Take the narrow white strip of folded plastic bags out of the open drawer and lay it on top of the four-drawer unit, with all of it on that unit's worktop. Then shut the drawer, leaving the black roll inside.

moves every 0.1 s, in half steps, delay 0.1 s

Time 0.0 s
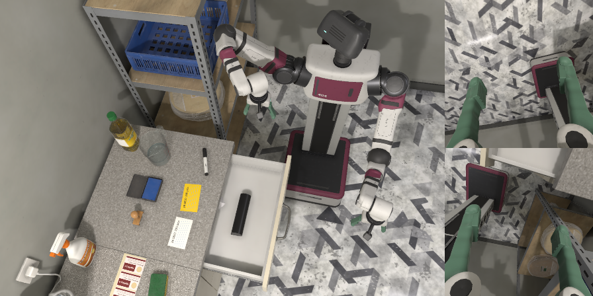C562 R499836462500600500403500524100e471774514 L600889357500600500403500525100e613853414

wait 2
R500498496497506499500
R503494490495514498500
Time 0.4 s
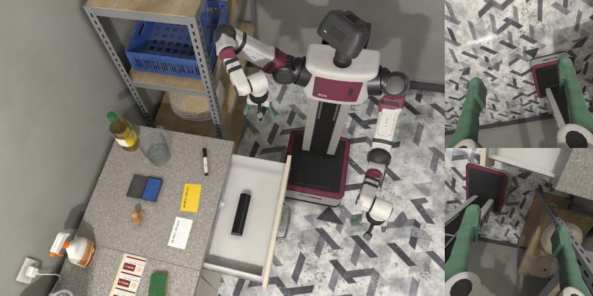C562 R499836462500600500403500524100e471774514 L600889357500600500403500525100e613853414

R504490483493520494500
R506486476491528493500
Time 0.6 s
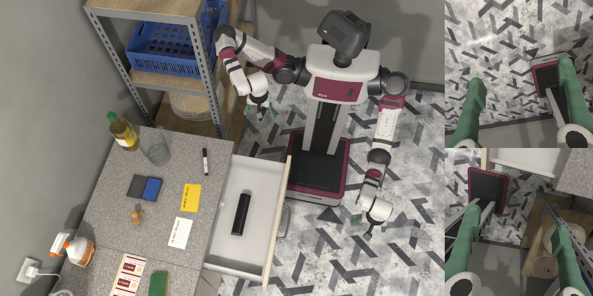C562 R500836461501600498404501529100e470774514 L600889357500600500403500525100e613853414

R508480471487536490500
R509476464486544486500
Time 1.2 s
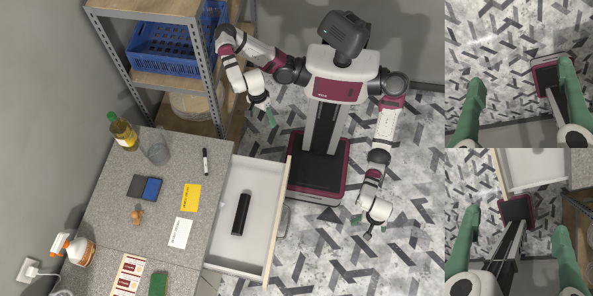C562 R502826448512597478437525574100e471773515 L600889357500600500403500525100e613853414

R505442442481572462500
R502434441480574456500
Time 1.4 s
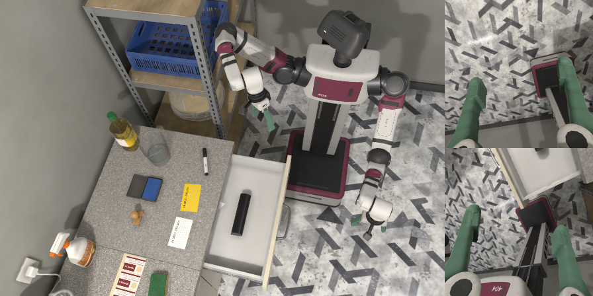C562 R503822443515594470455534583100e472773515 L600889357500600500403500525100e613853414

R500424442481576452500
R499416444480576445500
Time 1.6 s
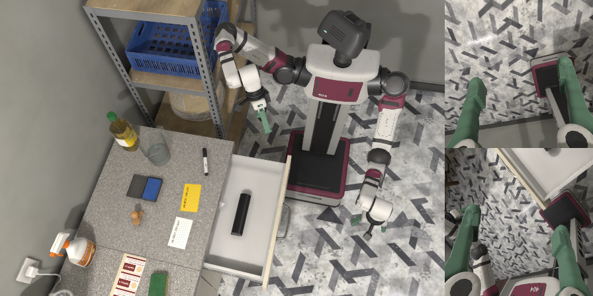C562 R503814437520589458487545588100e471773515 L600889357500600500403500525100e613853414

R498408447482574438500
R493402451482572432500
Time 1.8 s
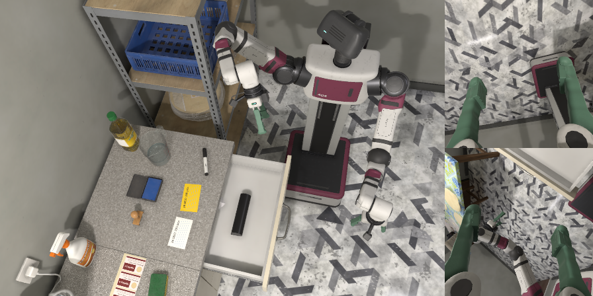C562 R503805430523581446522550584100e472773516 L600889357500600500403500525100e613853414

R489396455482568428500
R484392461483562420500
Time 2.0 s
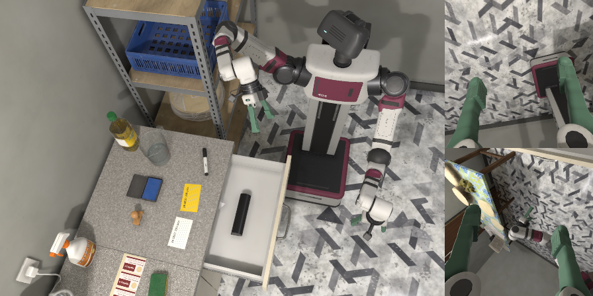C562 R502794425526570434556545570100e472773517 L600889357500600500403500525100e613853414

R481390469483556419500
R478390477482550417500
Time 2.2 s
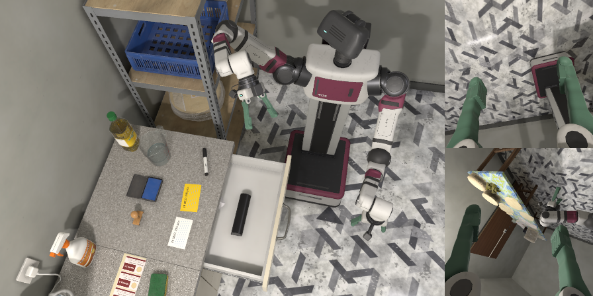C562 R500782421528558423582527550100e472772517 L600889357500600500403500525100e613853414

R475388486484544416500
R474390493484538416500
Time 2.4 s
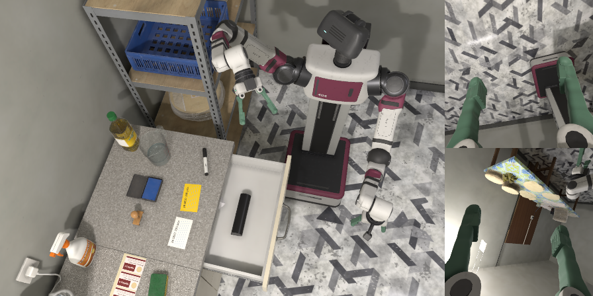C562 R498770418528544414595501532100e472773518 L600889357500600500403500525100e613853414

R471394498485532418500
R472402505483524420500
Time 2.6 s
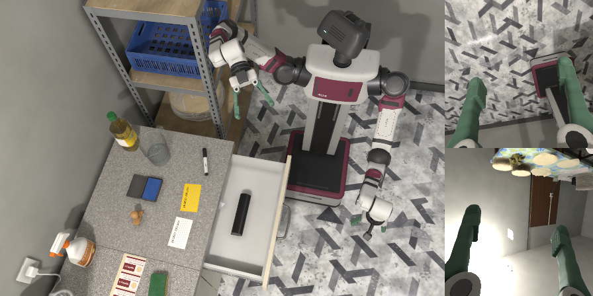C562 R494755417526527407592465516100e473773519 L600889357500600500403500525100e613853414

R472408511483518425500
R471416514483514431500
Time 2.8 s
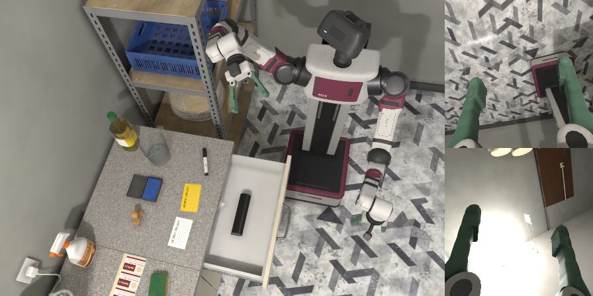C562 R492747418524517404583445512100e473773519 L600889357500600500403500525100e613853414

R472424516486510437500
R474432517487506445500
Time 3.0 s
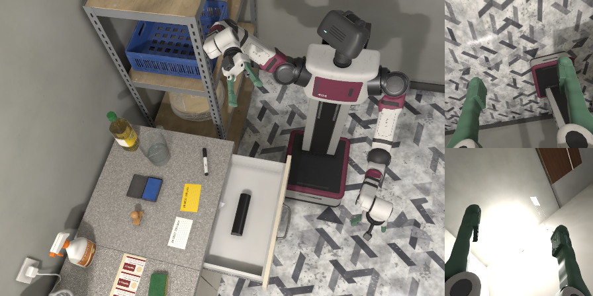C562 R488737419522504403566426511100e472773520 L600889357500600500403500525100e613853413

R479442517488504453500
R483454516488502459500
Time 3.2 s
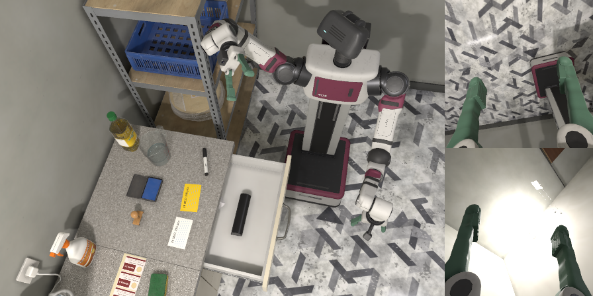C562 R485730421520495402549414514100e473773520 L600889357500600500403500525100e613853413

R486464514492500469500
R488474509494500479500
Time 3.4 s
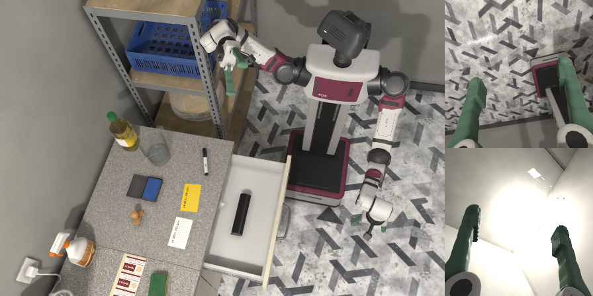C562 R483724423517487402531407518100e473773520 L600889357500600500403500525100e613853413

R493484505495500487500
R497494503498500494500
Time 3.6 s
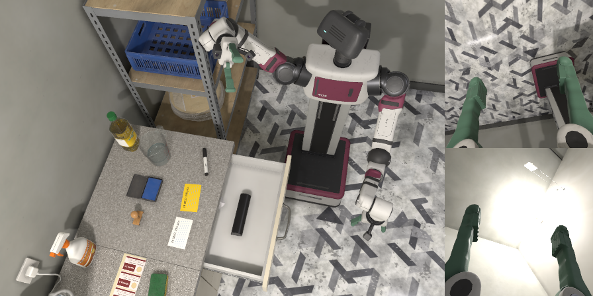C562 R482721424516484403525405520100e473773520 L600889357500600500403500525100e613853413

hold
hold
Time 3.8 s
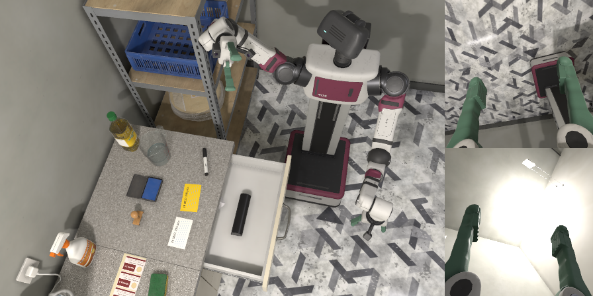C562 R482721424516483403523405520100e473773520 L600889357500600500403500525100e613853414

hold
R503496501497500499500
R503490501495500498500
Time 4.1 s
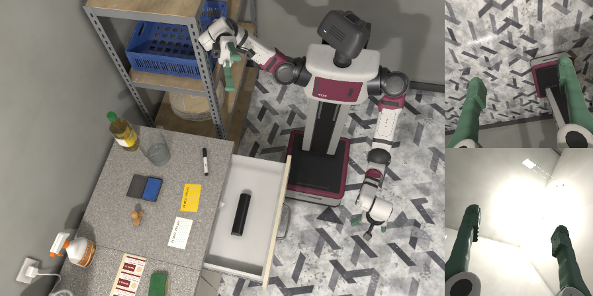C562 R481721424516483403523405520100e472773520 L600889357500600500403500525100e613853414

R502480506490500496500
R502468510484500491500
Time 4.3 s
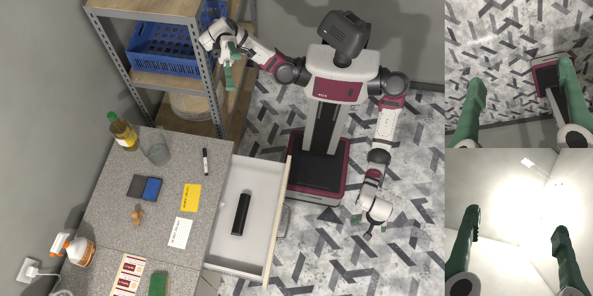C562 R482720425516481403522405522100e472773520 L600889357500600500403500525100e613853414

R499456513478500487500
R495448519472500483500
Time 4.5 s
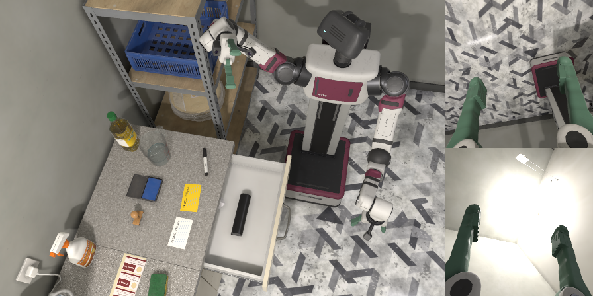C562 R482716426515475404520406528100e472774520 L600889357500600500403500525100e613853414

R489442526468502478500
R480440530466506475500
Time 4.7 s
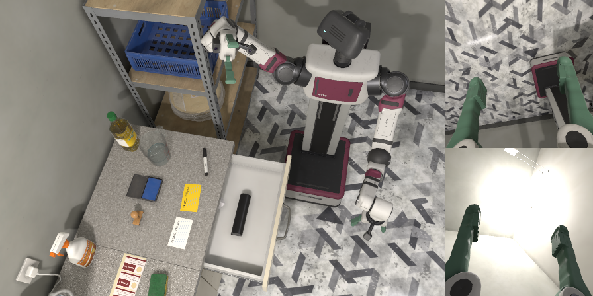C562 R481711428513464407514408537100e472774520 L600889357500600500403500525100e613853414

R468442534466508468500
R455448539466510464500
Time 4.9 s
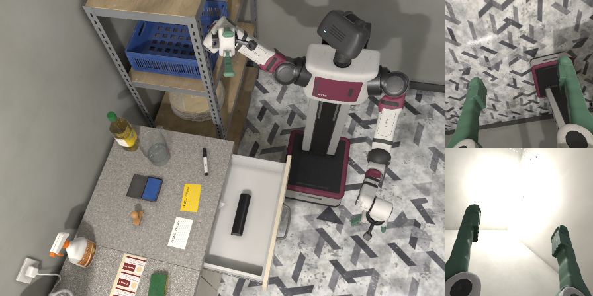C562 R479704431507452413506413548100e472775520 L600889357500600500403500525100e613853414

R443460540469514459500
R431478538473518455500
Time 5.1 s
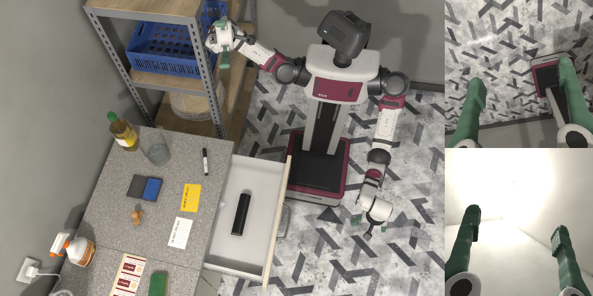C562 R474698435497441419496419559100e471775521 L600889357500600500403500525100e613853413

R421500534478522451500
R416520531486524448500
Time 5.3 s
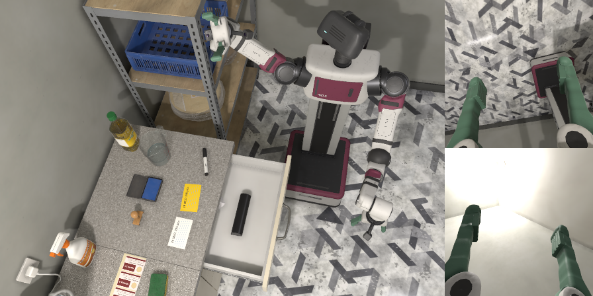C562 R467695439481435426487427567100e471776520 L600889357500600500403500525100e613853413

R415542525494526447500
R420562521503528447500
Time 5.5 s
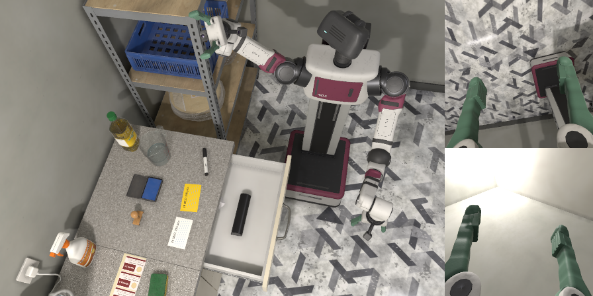C562 R458697443462436433480435573100e469778520 L600889357500600500403500525100e613853413

R430578519509528447500
R440592517516528448500
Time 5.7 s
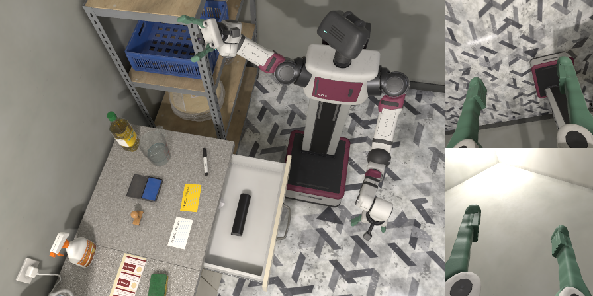C562 R449703445444446437475439575100e468779519 L600889357500600500403500525100e613853413

R451600517522528453500
R464600518527526459500
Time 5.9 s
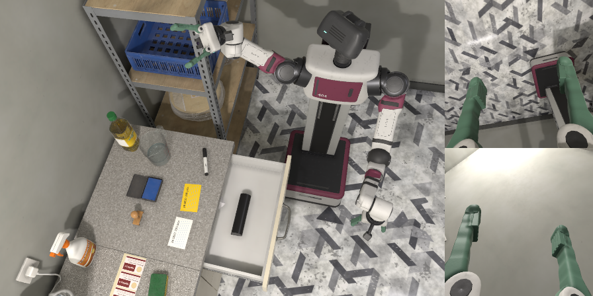C562 R442713447429461441470441575100e468780519 L600889357500600500403500525100e613853413

R476598520530524462500
R484592524532522466500
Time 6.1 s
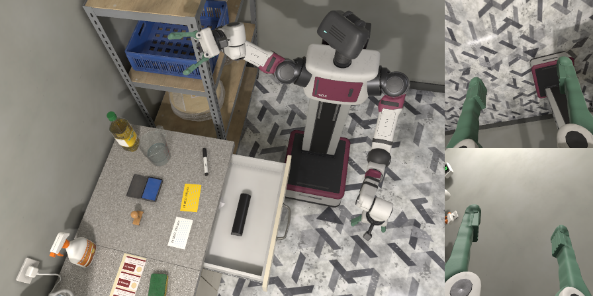C562 R438724449419478446468438572100e467781518 L600889357500600500403500525100e613853413

R493580524529518471500
R499570524527514476500e497502497
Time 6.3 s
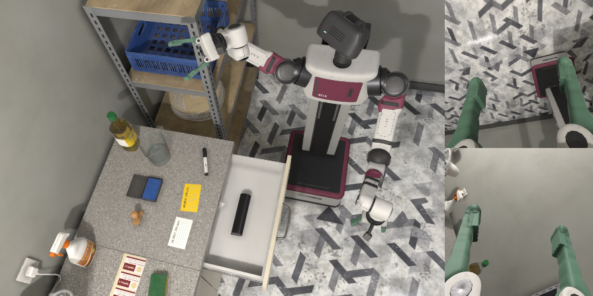C562 R436734451413495451466434567100e467781518 L600889357500600500403500525100e613853413

R501556523523512482500e496502495
R500542517518510486500e500498500
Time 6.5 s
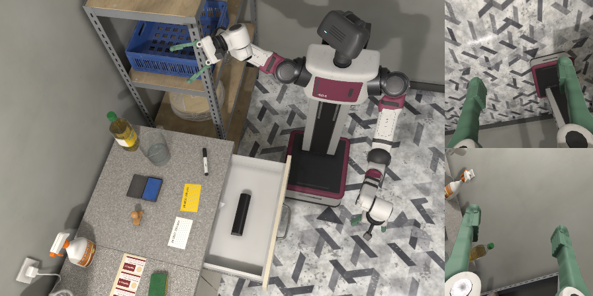C562 R436742454411508456463431562100e466782518 L600889357500600500403500525100e613853413

R499530513513508490500e503496503
R501516508e503496501
